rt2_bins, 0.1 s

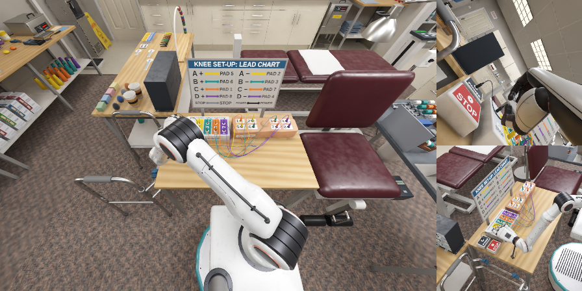R 702 389 118, 68 -39 -62, 71 17 68, 2, tips 24 49 155, 25 84 157, 8 61 105, -14 57 94, -30 55 85. Base. Head 0 54. Camera 14 159 858, 58 0 -81, 0 -100 0

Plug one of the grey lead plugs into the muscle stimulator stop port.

0 125 126 128 137 127 120 251 128 128 128 128 128 128 128 128 128 128 128 128 128 128 128 128 128 128 128 128
